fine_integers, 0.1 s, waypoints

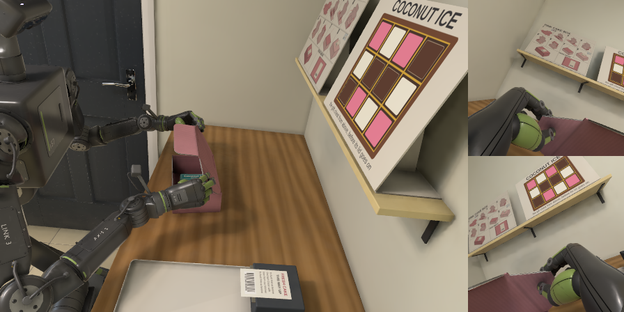R 519 -89 166, 59 78 -18, 75 -46 48, 0, tips 15 36 124, 24 49 125, 6 52 124, -10 40 63, -21 39 57. L 507 221 168, 64 -75 -18, -72 -49 -49, 5, tips 15 -33 124, 24 -52 126, 7 -54 126, -10 -40 66, -21 -39 59. Base. Camera 445 -849 706, 16 84 -51, 99 -13 10
51880,-8861,16553,-16839,-14694,-18197,0,1464,3642,12371,2363,4859,12464,641,5171,12426,-980,3988,6333,-2105,3875,5733,50690,22123,16761,17381,-14442,18556,471,1506,-3320,12422,2396,-5206,12551,678,-5375,12552,-967,-4015,6597,-2098,-3864,5906,0,0,0

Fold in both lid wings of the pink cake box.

51960,-8982,16669,-16852,-14673,-18245,11,1864,6342,11171,2014,3825,11990,541,4071,11826,-980,3988,6033,-2005,3975,5433,50648,22205,16785,17413,-14412,18523,0,1820,-6276,11188,2058,-4166,11894,460,-3779,11724,-967,-4015,6297,-1998,-3864,5606,-22,-18,0
